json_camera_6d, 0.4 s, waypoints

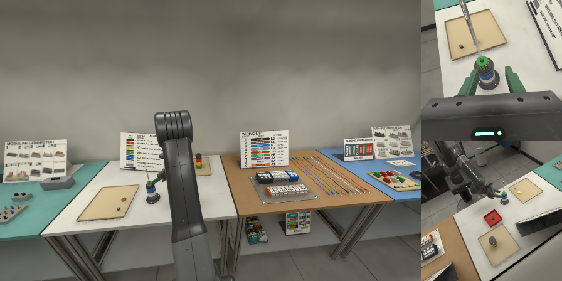R -323 226 845, -75 52 40, 17 -43 89, 50. Camera 1528, 0 -90 -44
{"arm": {"position": [-0.323, 0.226, 0.845], "rotation": [-0.634, -0.737, -0.235, 0.173, -0.431, 0.886], "gripper": 0.050}}

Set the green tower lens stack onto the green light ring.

{"arm": {"position": [-0.225, 0.162, 0.934], "rotation": [-0.578, -0.812, -0.077, 0.438, -0.389, 0.811], "gripper": 0.078}}
